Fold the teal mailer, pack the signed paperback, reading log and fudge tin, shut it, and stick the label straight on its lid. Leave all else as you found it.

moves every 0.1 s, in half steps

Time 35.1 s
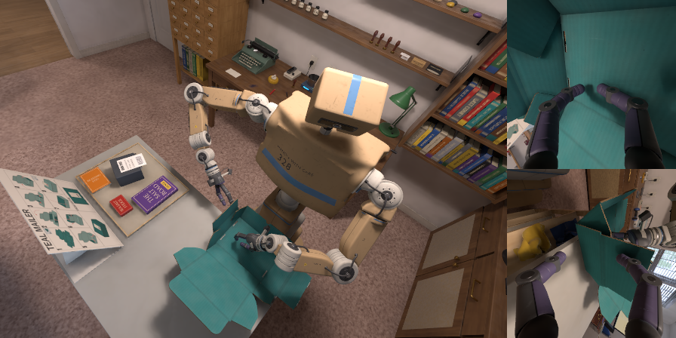C553 R506738377551558437537419455079t500452646i500548646e460670469 L522755340451582529571557458018t500516645i500482647e608705306

R522464478514486512500t500498500i500506500
R490496510504498504500
R459522537494508494500i500505500
R445542551488510490500
R445552547486508490500i500501500
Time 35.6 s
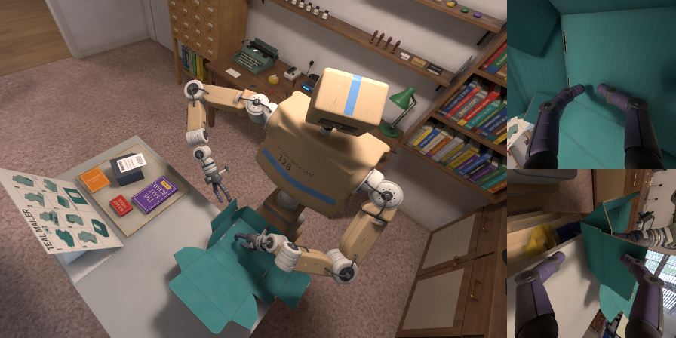C553 R500739381551560438538420454087t500450646i500553647e461668473 L522755340451582529571557458018t500516645i500482647e608705306

R453560537486504490500
R464564529488504486500t500499500i500499500 L512510498500500500500
R492540520496520470500i500497500 L520480482496504512500
R520508508507538454500t500501500i500498500 L531448458492506522500t500525504i500499500
R536492502511546446500t500499500 L539446431492506528500
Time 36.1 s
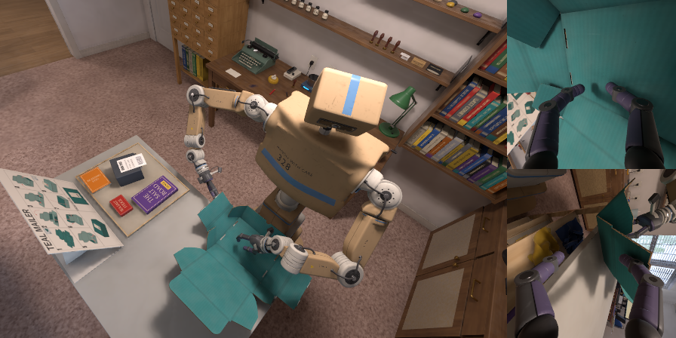C553 R494751387552543427510412454086t500449646i500552646e464674475 L525750336445579527565561455038t500536649i500482647e615705303

R536490502511546444500 L543460411494508528500t500494499
R534492502509544444500 L545470403494508528500t500483498
R532492500509544444500t500499500 L543472403494506528500t500496497i500503499
R534492500509546444500e514528506 L543474401494506526500t500494496i500514495
R534492502509544446500 L545476401494506526500t500492499i500499500
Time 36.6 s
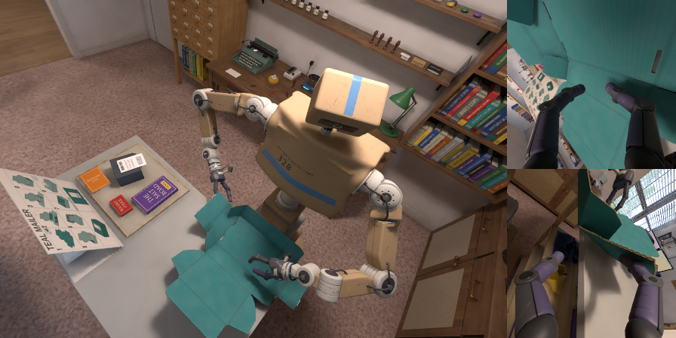C553 R503749387536528411445429455087t500448646i500551646e468680479 L536741310429565526546571447028t500530646i500485645e640701296

R526492502507534458500 L545476401494506526500i500495501
R518494500504522474500 L545476399492506528500t500501500i500493502
R510496500502510488500 L543478399492506528500t500499500i500496501
L537486403494506528500i500497501
L523510404494508528500i500498500
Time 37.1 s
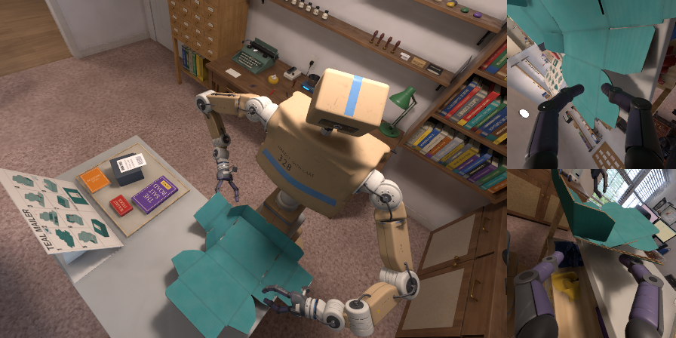C553 R506748387526525407424446464087t500448646i500551646e470683480 L547736283416548527524576439025t500522646i500480647e652694294

L507536416494508528500
L489536452496508522500
L476524494498508512500t500499500i500501500
L462512523500514508500t500495498i500507498
L449502541502518508500t500495500i500504500
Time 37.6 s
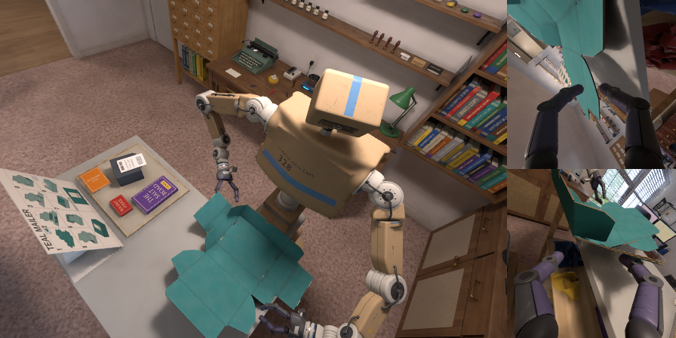C553 R506748387526525407424446464087t500448646i500551646e471683480 L543743273412533535503577436022t500520646i500481646e635693290

L445498545502518506500t500496500i500504500
L449500543504518506500t500497501i500503501
L455500537504518506500t500501500i500504500
L464498529502514506500i500504500
L480496520500508502500i500504500
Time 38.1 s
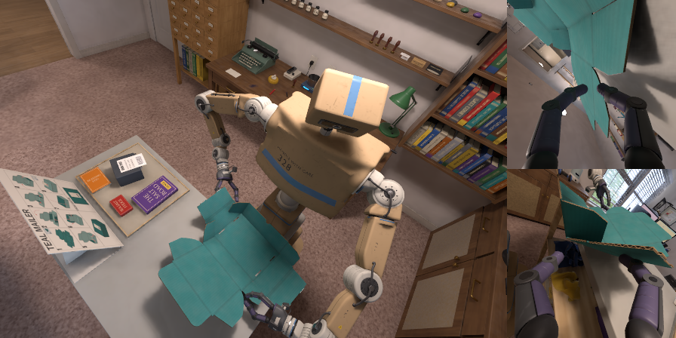C553 R506748387526525407424446464087t500448646i500551646e471683480 L530743283417526550488578439013t500517646i500487646e614689291

Li500504500
Li500504500
Li500504500
Ri500501500 Li500504500
hold
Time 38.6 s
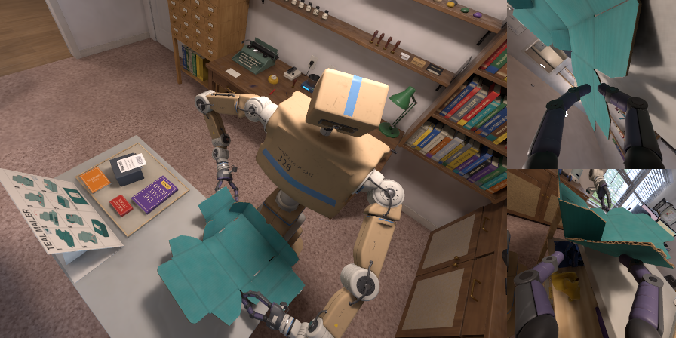C553 R506748387526525407424446464087t500448646i500551646e471683480 L529743284418527551487578439008t500518646i500493646e613689292

R502498500 Lt500490497i500512494
Lt500496500i500502500
Lt500496500
Lt500498501
L504496502t500496500i500499501
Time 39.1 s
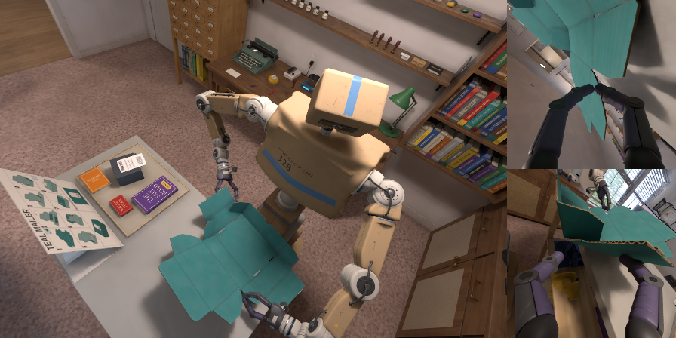C553 R506748387526525407424446464087t500448646i500552647e471684480 L529743284418527551488578439000t500513646i500496646e613689292

L506494502t500494498i500510496
Lt500485492i500524486
Lt500490495i500517491
Ri500499500 Lt500496498i500507497
Lt500500499i500501499
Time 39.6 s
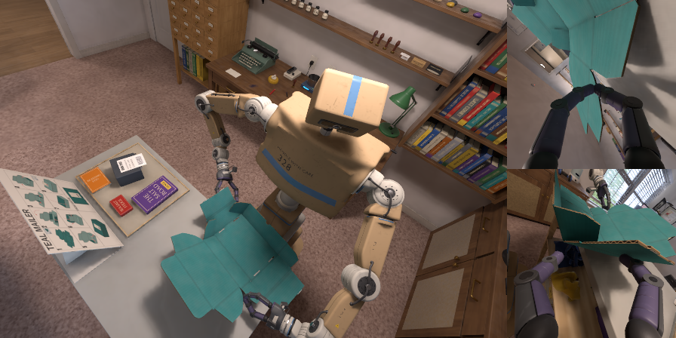C553 R506748387526525407424446464087t500448646i500552646e471684480 L530743284418526551488578439000t500511645i500499646e613689291

Ri500499500 L512496492498494498500t500501500i500499500
Ri500501500 L528496470494482494500t500503500i500493500
Ri500501500 L535492460492480494500t500508501i500485501
L524490466494484496500t500508501i500484501
L508492476496490496500t500508501i500486501
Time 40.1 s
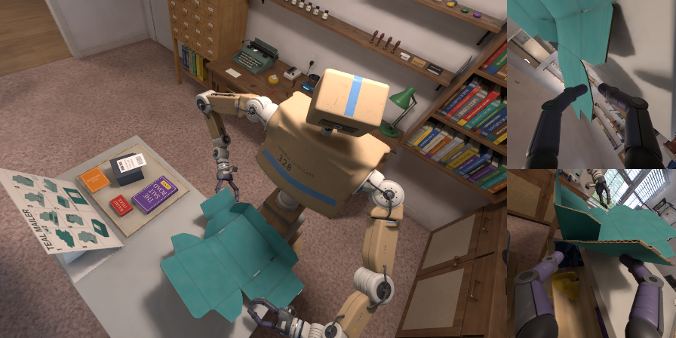C553 R506748387526525407424446464087t500448646i500552646e471683480 L535742276413532538499576435019t500519646i500484646e626692290

L502494478496490496500
L500492478496490498500t500505500i500493500
L502492478496490498500t500503500i500496500
L504494484
L504496494498496498500
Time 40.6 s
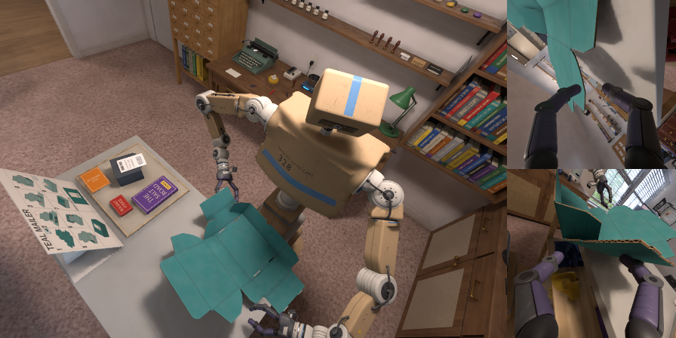C553 R506748387526525407424446464088t500448646i500552646e471684480 L535741270412536531506574433032t500525646i500476647e628692290

hold
hold
hold
L492498510502504502500
L480502518504508502500t500499500i500501500
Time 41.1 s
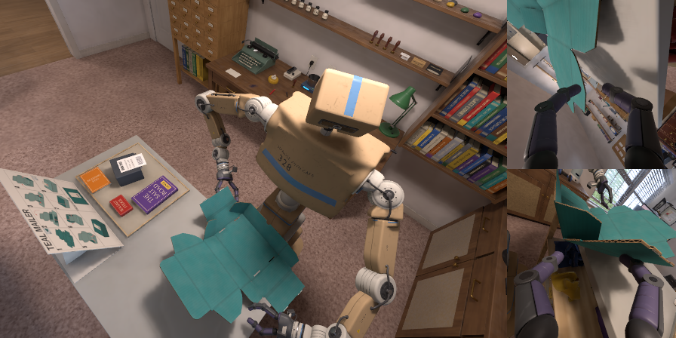C553 R506748387526525407424446464088t500448646i500552646e471684480 L533742272412535532505574433032t500525646i500476647e628692290

L472502526504510502500
L470500534504510504500
L467500540504512504500
L467498544504514504500t500499500i500501500
L465498544506514504500t500495498i500506498
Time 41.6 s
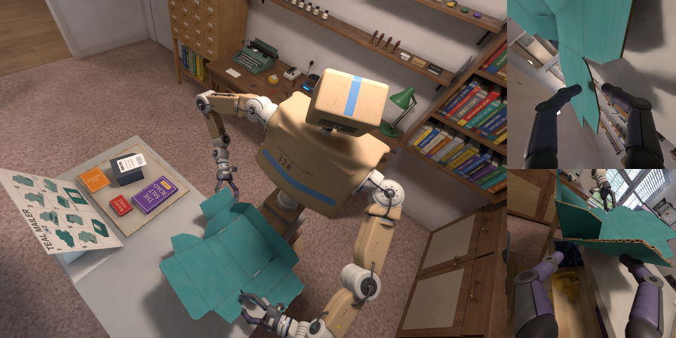C553 R506748387526525407424446464088t500448646i500552646e471684480 L524743281415530543495577436029t500523646i500477647e613689292

L467498540506514504500t500495500i500505500
L469498538504514506500t500495500i500504500
L476498534502512506500t500497501i500503501
L488496522t500495500i500504500
L498496508500502502500t500495500i500505500
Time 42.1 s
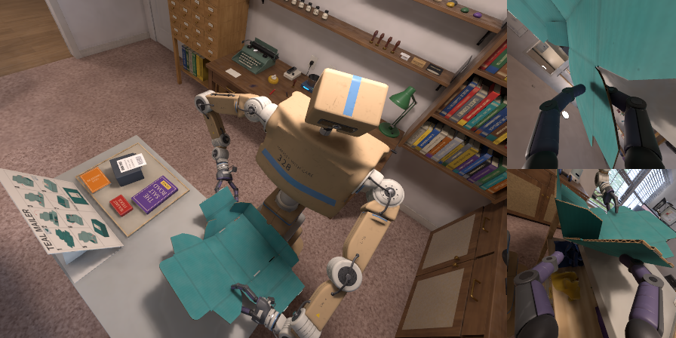C553 R506748387526525407424446464088t500448646i500552646e471684480 L517742289419526552486578439015t500515646i500484647e601688297

Lt500495500i500505500
L504496502500500500500t500495500i500505500
Lt500495500i500505500
Lt500495500i500505500
Ri500499500 Lt500495500i500505500
Lt500496498i500506497
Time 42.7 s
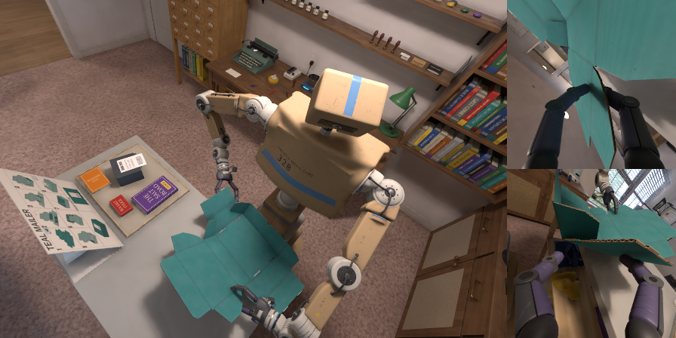C553 R506748387526525407424446464087t500448646i500552646e471684480 L517743289419526553486578439002t500509647i500490647e600689297

Lt500486492i500521488
Lt500477486i500533478
Lt500475484i500536476
Lt500475484
Ri500501500 L508496500
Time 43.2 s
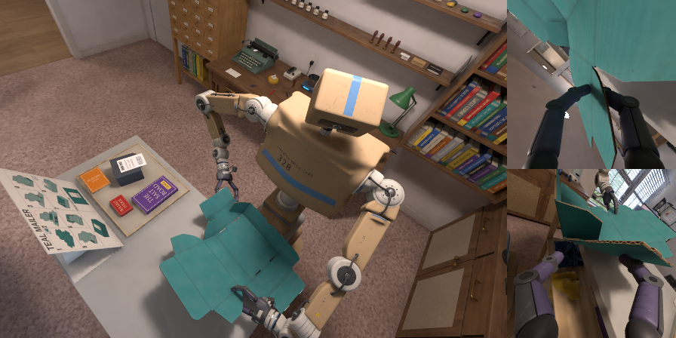C553 R506748387526525407424446464087t500448646i500551646e471684480 L517743289419526553485578439000t500507645i500493645e600689297

L520496496i500534477
L532496492
L538496489
L540496489498502500500
L540496491e518496490
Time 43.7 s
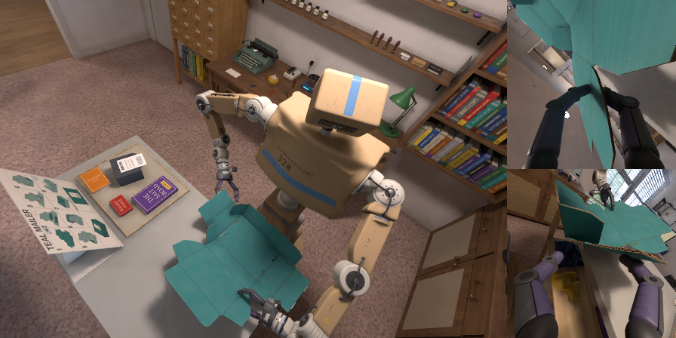C553 R506748387526525407424446464087t500448646i500552646e471684480 L524743286419526553485578439000t500506645i500493645e607688294

L536496492
L524494496
hold
L504496502
hold
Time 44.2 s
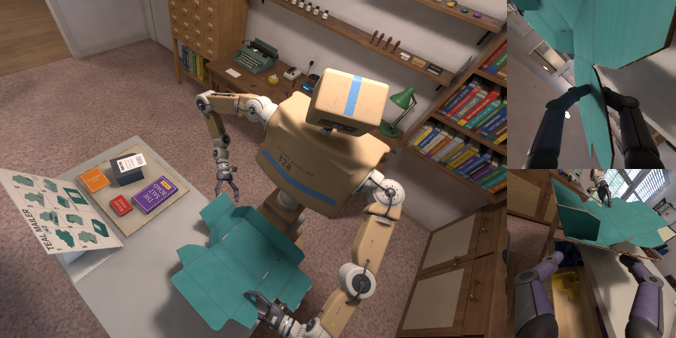C553 R506748387526525407424446464088t500448646i500552646e471683480 L529742285419526553485578439000t500506645i500493645e610688292

hold
R528482488496504504500 L510488508490504506500
R554466473490508508500 L516480514478508514500
R562460465492506508500 L522478514474510516500
R561464461494504506500t500498500i500502500 L522476514474510516500
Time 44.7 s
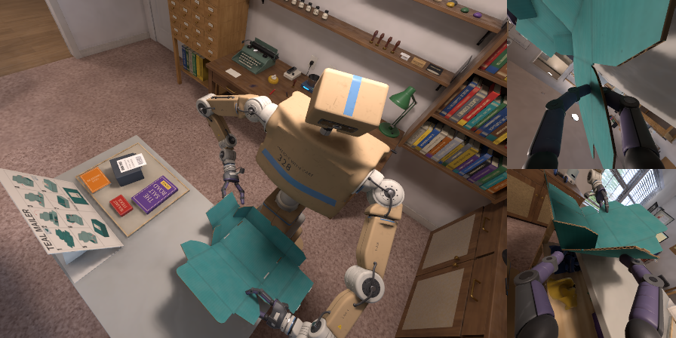C553 R515742382522522405425441470088t500448646i500552646e473688479 L531740286420527553476568431000t500506645i500493645e617688290

R553474457494504504500 L520478516474510514500
R545484459494502504500t500495500i500505500 L518480518476510512500
R539494461490504506500i500505500 L518480520476510512500
R532502464488504508500t500499500i500502500 L518480522476508512500
R520502476t500502500i500499500e512530472 L516484520478508510500
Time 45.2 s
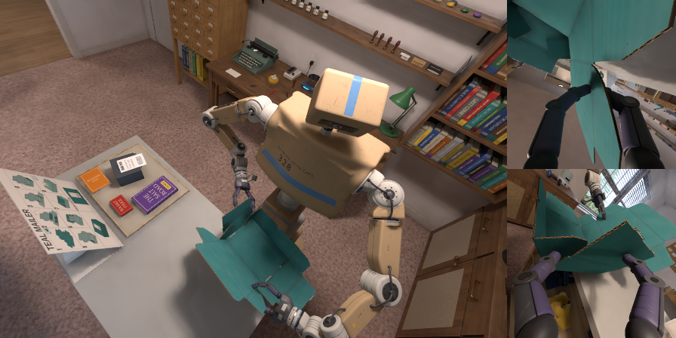C553 R526739371517515403427435477098t500443646i500558646e479702472 L536735291421530553463546419000t500507645i500493645e631690288

R508500488500500500500t500503500i500495500 L514490518482508508500
R500498494504498498500i500498500 L512494518484506508500
R498498496504496498500t500512501i500483501 L514496520482506508500
R498498496504498498500t500523499i500467498 L514496520484506508500
R498498494504498498500t500531496i500455493 L514496520484506508500
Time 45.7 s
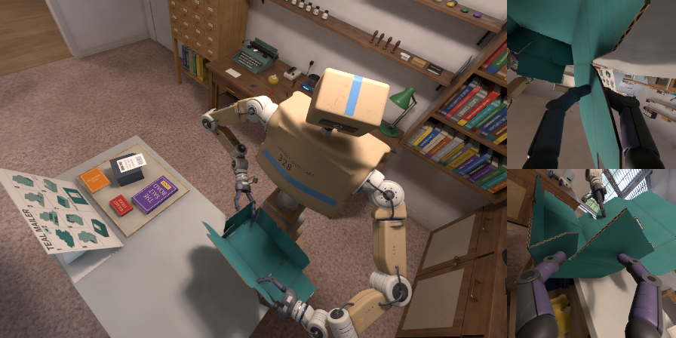C553 R527740369519517403427437475071t500456646i500543647e478702470 L539733295422532553455529416000t500507645i500493645e638690289

R500498494502500500500t500523496 L514496518482506508500
R500498496500502502500t500515497i500475492 L514496518482506508500
R500498498498504502500t500503500i500492498 L514496518484508508500
R498498496498504502500t500498501i500505502 L514500518484508508500
R498498494498504502500t500487502i500522504 L514502518482508508500
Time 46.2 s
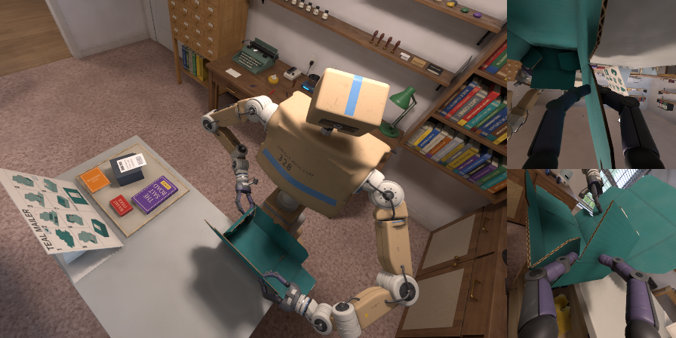C553 R526740368516517403427436477031t500471645i500518643e479703469 L542732299422534553448512415000t500506645i500493645e644689289

R498498494498504502500t500486502i500525504 L514504518484508508500
R500498496498502500500t500487501i500524502 L510506514490504504500
Rt500491500i500516500
Rt500494500
Rt500499500i500502500
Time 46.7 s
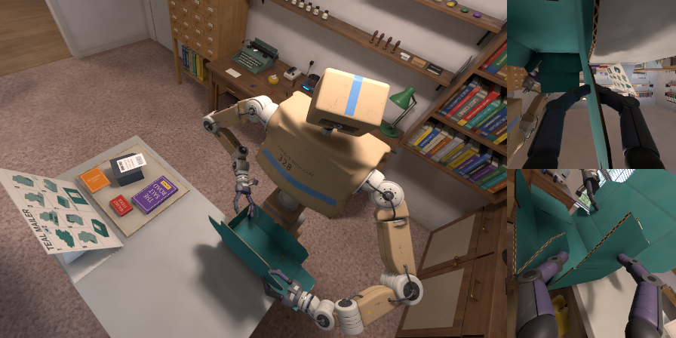C553 R526740367515515402426436479078t500455646i500549646e479704468 L544732301422535552445502416000t500506645i500493645e647689289

Rt500511499i500482499
Rt500523496i500464494
Rt500530493i500453488
Rt500519495i500470492
Rt500513498i500484497
